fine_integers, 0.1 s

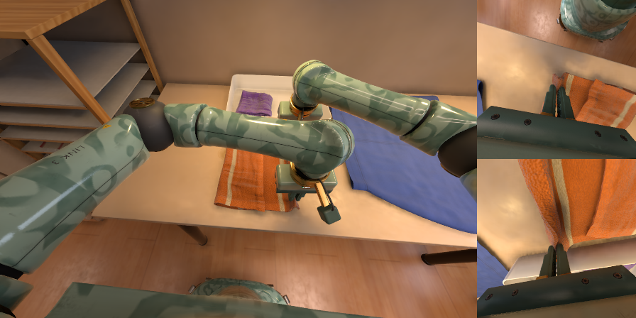R 626 -134 57, 26 -5 -96, -1 100 -5, 4. L 393 -122 55, 3 -8 -100, -4 100 -8, 5. Base. Head 5 55. Camera 212 6 462, 57 5 -82, 9 -100 0
62623,-13394,5669,-247,28729,-729,417,39259,-12182,5496,-703,31109,-1298,534,0,0,0,886,9608

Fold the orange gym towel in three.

62569,-12223,6965,-343,28678,-1483,0,39374,-11063,6865,-707,31032,-2109,685,6,8,5,888,9607
